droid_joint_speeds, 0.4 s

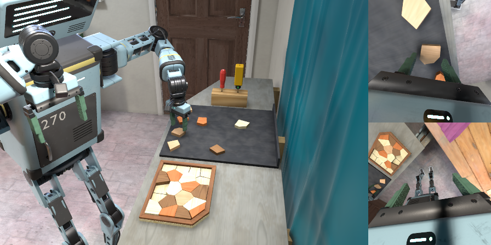R joints 130 35 -77 97 -63 113 -109, 399 -166 447, 0 0 -100, 0 -100 0, 110. L joints 96 100 -109 133 72 -70 -57, 244 441 57, 1 0 -100, -100 6 -1, 64. Torso joints 493. Base. Camera 1050 -467 877, -54 63 -55, 77 63 -3

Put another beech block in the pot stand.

[0.00, 0.00, 0.00, 0.00, 0.00, 0.00, 0.00, 0.00, -0.10, -0.08, -0.10, -0.05, -0.11, 0.17, 0.07, 0.42, 0.000, 0.000, 0.000, 0.000]
